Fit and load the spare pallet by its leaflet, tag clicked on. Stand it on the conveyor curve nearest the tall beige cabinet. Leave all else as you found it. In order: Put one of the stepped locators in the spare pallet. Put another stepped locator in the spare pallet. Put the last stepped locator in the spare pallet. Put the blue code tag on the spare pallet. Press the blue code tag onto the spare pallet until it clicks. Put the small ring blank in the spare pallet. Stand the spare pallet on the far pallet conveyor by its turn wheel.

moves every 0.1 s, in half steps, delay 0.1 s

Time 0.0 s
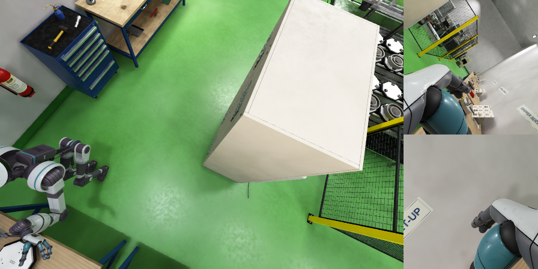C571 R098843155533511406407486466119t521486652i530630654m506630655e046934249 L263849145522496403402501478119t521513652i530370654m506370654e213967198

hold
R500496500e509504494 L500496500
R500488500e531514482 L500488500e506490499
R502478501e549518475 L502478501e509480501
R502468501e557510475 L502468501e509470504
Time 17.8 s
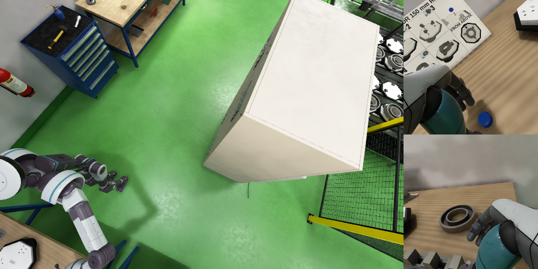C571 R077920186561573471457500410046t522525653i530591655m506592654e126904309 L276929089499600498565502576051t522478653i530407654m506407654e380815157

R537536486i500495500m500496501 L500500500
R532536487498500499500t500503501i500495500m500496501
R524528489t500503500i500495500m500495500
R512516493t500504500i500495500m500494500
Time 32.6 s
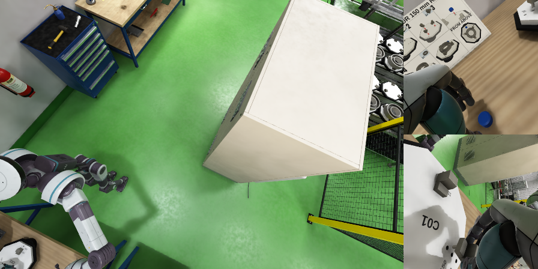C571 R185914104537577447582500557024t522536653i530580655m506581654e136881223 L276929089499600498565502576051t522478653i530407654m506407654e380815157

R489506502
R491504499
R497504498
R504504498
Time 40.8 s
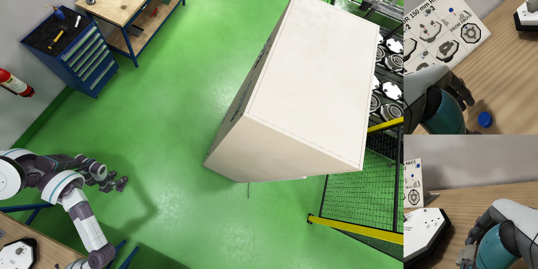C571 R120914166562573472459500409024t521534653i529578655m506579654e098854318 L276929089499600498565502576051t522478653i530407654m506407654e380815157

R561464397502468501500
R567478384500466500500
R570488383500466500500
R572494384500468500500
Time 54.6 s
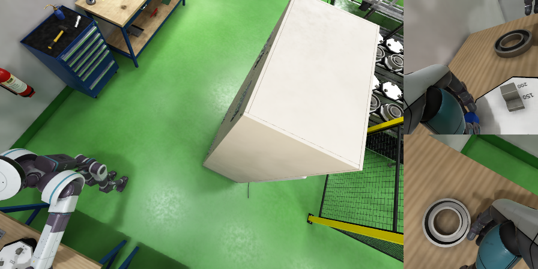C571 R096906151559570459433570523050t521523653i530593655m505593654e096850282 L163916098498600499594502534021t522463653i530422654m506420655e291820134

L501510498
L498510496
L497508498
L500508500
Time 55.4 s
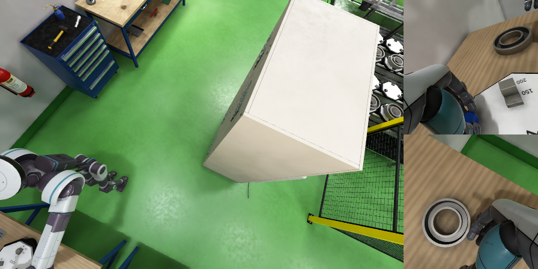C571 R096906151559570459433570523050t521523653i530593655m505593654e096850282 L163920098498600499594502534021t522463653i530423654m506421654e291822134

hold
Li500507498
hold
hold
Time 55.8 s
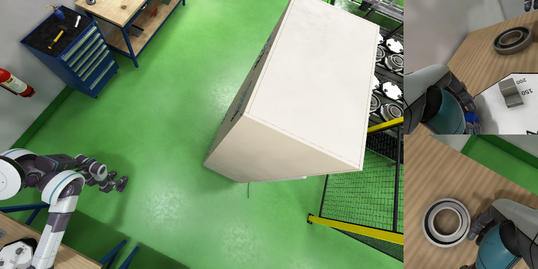C571 R096906151559570459433570523050t521523653i530593655m505593654e096850282 L163919098498600499594502534021t522463653i529423654m506421654e291822134

hold
hold
L500498500t500490498i500504499m500505499
L500496500t500489497i500505498m500506498
L501496503t500490498i500504499m500505499
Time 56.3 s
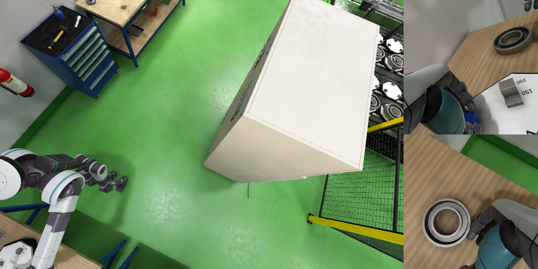C571 R096906151559570459433570523050t521523653i530593655m505593654e096850282 L163919098498600499594502534021t522463653i530423654m506420655e291822134

L501498503i499504499m500505498
L497504501
L497508498
L497510498
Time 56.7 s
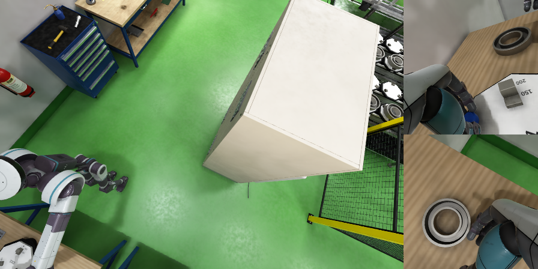C571 R096906151559570459433570523050t521523653i530593655m505593654e096850282 L163919098498600499594502534021t522462654i530422654m505420655e291822134

L499510497
L500510500
L502508501
L502510501
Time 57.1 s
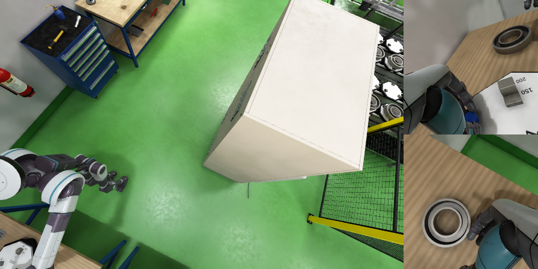C571 R096906151559570459433570523050t521523653i530593655m505593654e096850282 L163921098498600499594502534021t522462654i529422654m505420655e291823134

L500512500
L500514500t500490497i500506498m501506498
L500500500t500488496i500507498
hold
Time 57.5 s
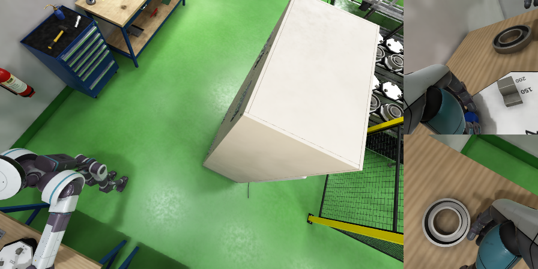C571 R096906151559570459433570523050t521523653i530593655m505593654e096850282 L163921098498600499594502534020t522462653i530422654m505420654e291824134

hold
hold
hold
R500498500
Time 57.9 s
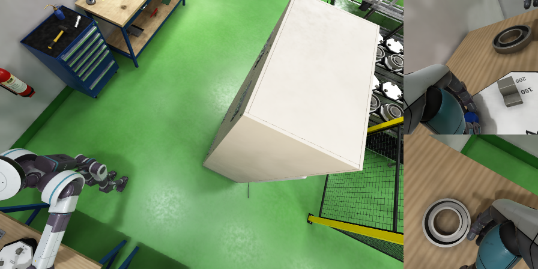C571 R096906151559570459433570523050t521523653i530593655m505593654e096850282 L163921098498600499594502534021t522462653i530423654m506420655e291824134

Lt500492498i500504499m500504499
Lt500498500i500501500m500501500
Lt500501500i500499500m500499500
hold
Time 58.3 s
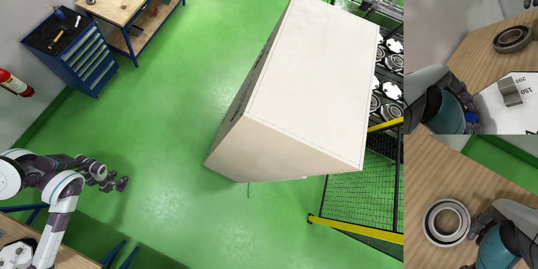C571 R096906151559570459433570523050t521523653i530593655m505593654e096850282 L163921098498600499594502534022t522463653i530422654m506420655e291824134

Lt500501500i500499500m500499500
Li500499500m500499500
Lt500504500i500496500m500496500
Lt500508500i500491500m500492500
Lm500494500
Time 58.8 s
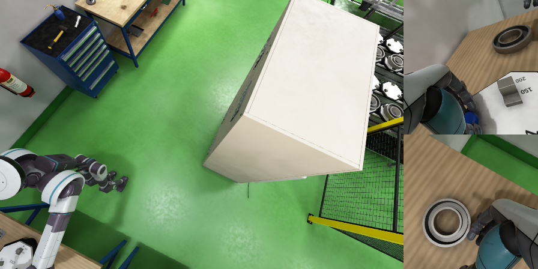C571 R096906151559570459433570523050t521523653i530593655m505593654e096850282 L163921098498600499594502534029t522466653i530419654m506417655e291824134

Li500495500
hold
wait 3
L500494500
L500476500
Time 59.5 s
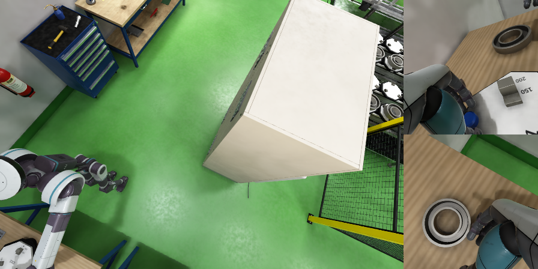C571 R096906151559570459433570523050t521523653i530593655m505593654e096850282 L163921098498600499594502534040t522472653i530412654m505412655e291824134

L496462495
L481468485
L466486478
L462504478e457516508
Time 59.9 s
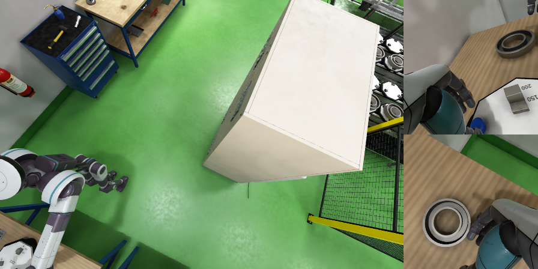C571 R096905151559570459433570523050t521523653i530593655m505593654e096850282 L162916096498600499594502534040t522472653i530412654m505412655e291822134

L471512482e465514506
L486516489
L498518496
L503518499
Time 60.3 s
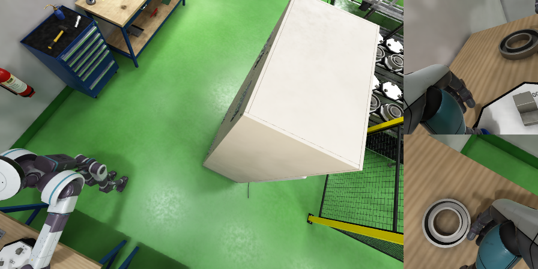C571 R096906151559570459433570523050t521523653i530593655m505593654e096850281 L155917093498600500594502534041t522473653i530412654m505412655e284825135

L501526498t499499500
L499532497t499500500
L499536497
hold
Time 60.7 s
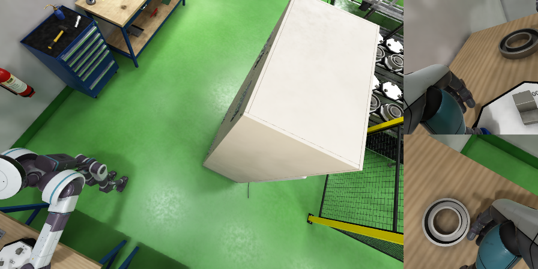C571 R096905151559570459433570523050t521523653i530593655m505593654e096850281 L156918093499600500594501534040t522472653i530412654m505412655e283827136

L501526498t499500501
L501500498
L499472502501494503500e512468496
L492452509509476504500t500502501e503448499
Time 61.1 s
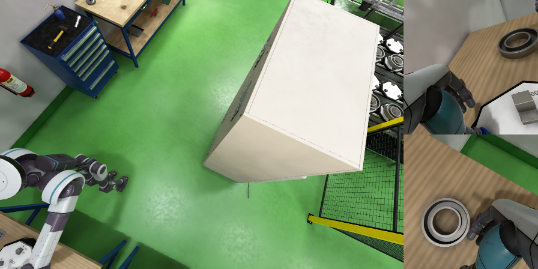C571 R096906151559570459433570523050t521523653i530593655m505593654e096851282 L156918093500600500594500534039t521471653i530412654m505412655e283827136

L485442519519456503500e491438503
L486466529528446501500e477454507
L484490532532442499500t501500499
L481494526532440499500
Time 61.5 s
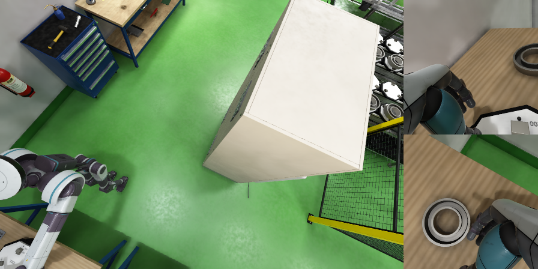C571 R096905151559570459433570523050t521523653i530593655m505593654e096850281 L153909098497599515579494561041t521473654i530412654m505412655e281817136

L482500524532438499500
L483498527532440499500e470480509
L485494531532440499500e470480509
L485494531533440497500e472484510
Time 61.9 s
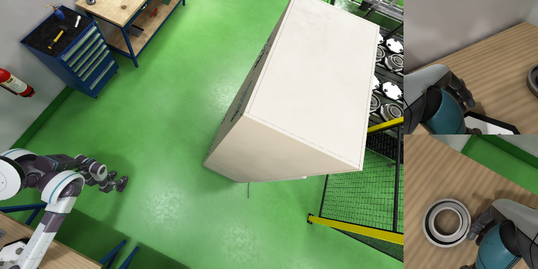C571 R096906150559570459433570523050t521523653i530593655m505593654e096850281 L149908103488594531551479583040t522472653i530412654m505412655e276813138

L485498531533440497500
L486498529530440498500
L485496531530440498500
L487496532532440499500e478496508
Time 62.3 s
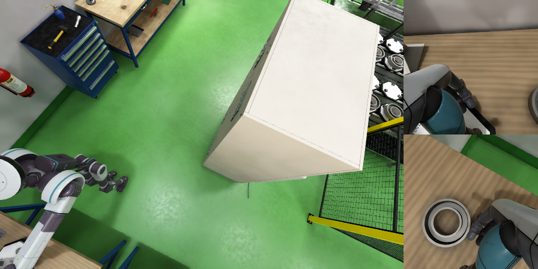C571 R096906151559570459433570523050t521523653i530593655m505593654e096850282 L146907111470585544507456590040t522473653i530412654m505412655e271810139

L486498534533440497500e480496509
L486498534533442497500e481498507
L486500534532444499500e485502505
L487496527527450498500
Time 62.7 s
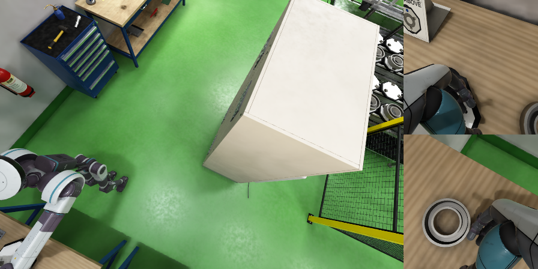C571 R096906151559570459433570523050t521523653i530593655m505593654e096850281 L142906118451575545471438572040t522473653i530412654m505412655e267810141

L491496521520462499500
L497502512511480498500
L500502504
hold
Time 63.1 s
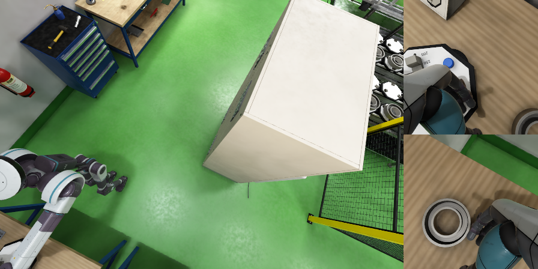C571 R096906151559570459433570523050t521523653i530593655m505593654e096850282 L140905121442570541455430556040t522473653i530412654m505412655e265810141

hold
hold
B500497501
B500493503
B500488505
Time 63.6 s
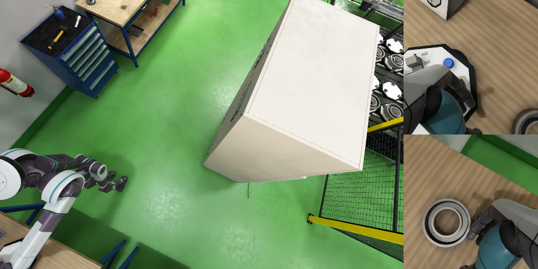C571 R096906151559570459433570523050t521523653i530593655m505593654e095850282 L140905121442570541455430556040t522473653i530412654m505412655e265810141

B500483506
B500479508
B501475510
B501471511
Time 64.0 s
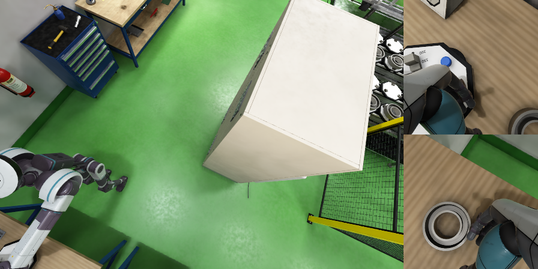C571 R092906150559570460432570522050t521523653i530593655m505593654e090850281 L137905122441570540454430555040t522473653i530412654m505412655e262810144

B501468512
B500466513
B500464515
B501462515
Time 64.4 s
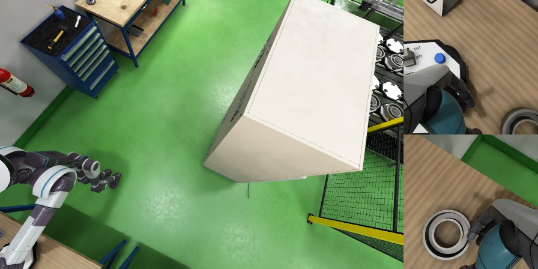C571 R085906149561570462432570520050t521523653i530593655m505593654e078850280 L130905122440570538452430554040t522473653i530412654m505412655e255810148

B501461515
B501460515
B501460516
B501461516
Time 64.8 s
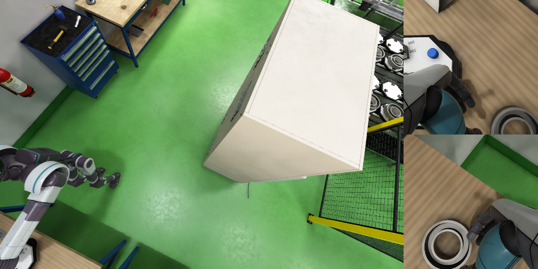C571 R076906147562570464431570517050t521523653i530593655m505593654e063850278 L123905123438570535450430552040t522473653i530412654m505412655e246810154

B501462515
B500464514
B500466513
B500469512
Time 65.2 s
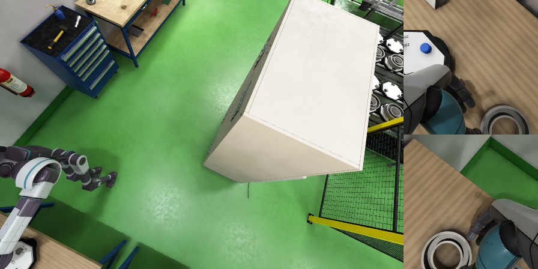C571 R067906145564570467430570514050t521523653i530593655m505593654e049850275 L115905122437570533448430549040t522473653i530412654m505412655e237810159

B501472511
B501475510
B500479508
B500484506
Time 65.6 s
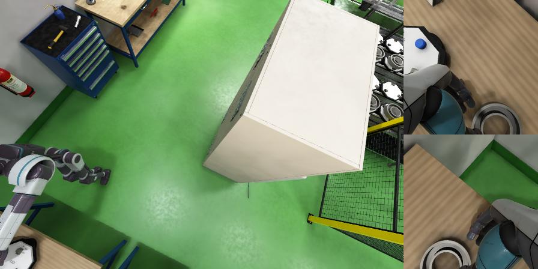C571 R061906143565570469430570511050t521523653i530593655m505593654e038850272 L109905122436570531446430548040t522473653i530412654m505412655e229810163

B500489504
B500493503
hold
hold
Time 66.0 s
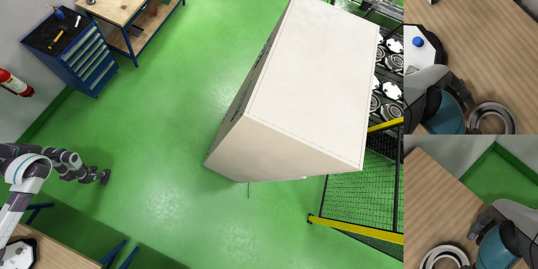C571 R058906143565570470430570511050t521523653i530593655m505593654e034850271 L106905122436571530446431547040t522473653i530412654m505412655e226810165

hold
hold
hold
hold
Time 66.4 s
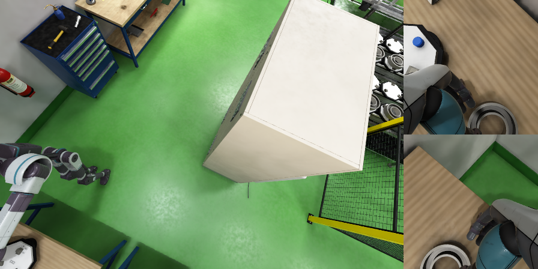C571 R058906142565570470430570510050t521523653i530593655m505593654e034850271 L107905122435570530446430547040t522473653i530412654m505412655e226810165

R514518497 L492520505t500503500i500497500m500497499
R530538493 L487542509t500505500i500495500m500495499
R540558490 L484564511502498501500m500496500
R537562490 L484566506e479538503
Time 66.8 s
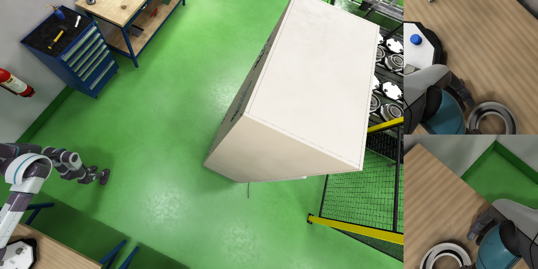C571 R060908142565570470430570510050t521523653i530593655m505593654e034852270 L106907123436570530446430547043t522474653i530410654m505410654e225813165

R530568493500498500500 L487570506e478538505
R521572497 L491568506e481538504
R510566499 L497562505e486538503
R504550498 L499548502
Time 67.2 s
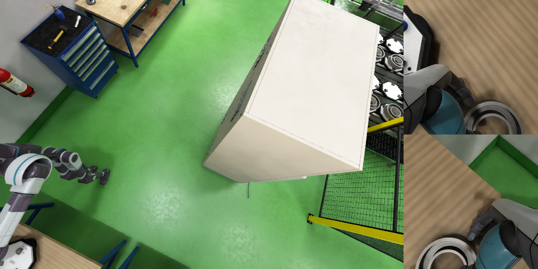C571 R067923141566570471430570510050t521523653i530593655m505593654e037858268 L103923124435570530446430546050t522477653i530407654m505407655e220821165

R501526498 L501524498
R502510501 L500510500
hold
R499500502
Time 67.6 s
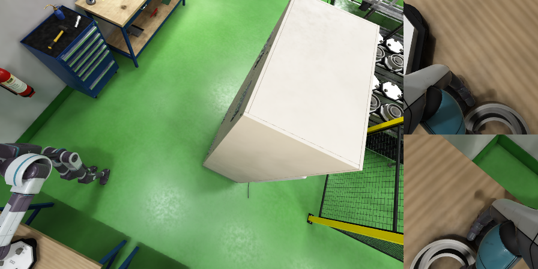C571 R068930140566570471430570510050t521523653i530593655m505593654e038860268 L103929125435570530446430546050t522477653i530407654m505407655e219825166

hold
L500502500
hold
L503502499
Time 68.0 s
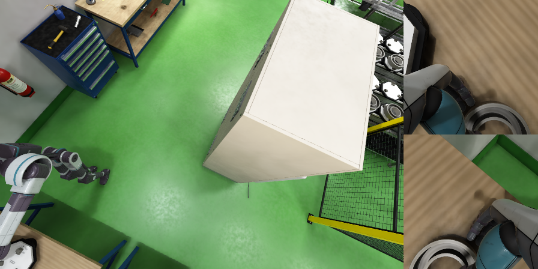C571 R068930141566570471430570510050t521523653i530593655m505593654e038860268 L103929125435570530446430546050t522477653i530407654m505407655e219825166

hold
hold
hold
R501500498 L497500501
R510500495 L488500504
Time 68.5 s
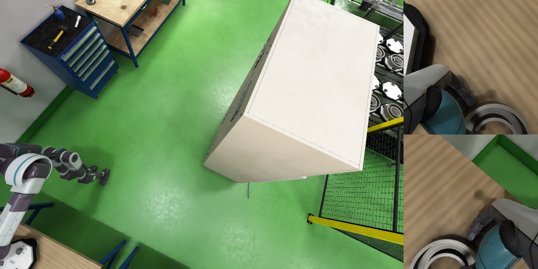C571 R068930141566570471430570510050t521523653i530593655m505593654e038860268 L103929125435570530446430546050t522477653i530407654m505407655e219825166

R523500491 L477500509
R529500488 L472500513
R528500487 L472500513
R530500486500500500500 L469500516
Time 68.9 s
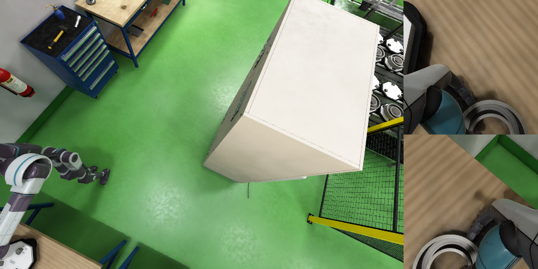C571 R071930139565570471429570510051t521523653i530594655m505594654e039861266 L100929126435570529445430546051t522477653i530406654m505406655e217826167

R531504484i500496500m501496500 L466504516i500503500
R531506484i500493500 L466506516i500506500m501506500
R531508484i499491500m501491500 L466508516i500508500m502508500
R531506484i499489499m501490500 L466508516i500510500m502510500
